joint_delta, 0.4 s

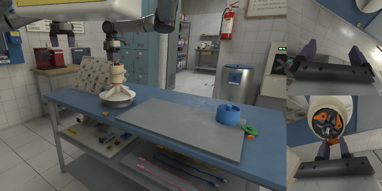R joints 70 -5 -90 77 70 -87 105, 456 150 292, 0 0 -100, -37 -93 0, 30. L joints 1 64 -4 144 72 -109 52, 289 344 375, 0 0 -100, 0 -100 0, 94. Torso joints 509. Base. Camera -438 -314 404, 90 27 -33, 29 -96 1

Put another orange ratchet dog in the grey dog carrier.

R497502499501497503498497 B500500500
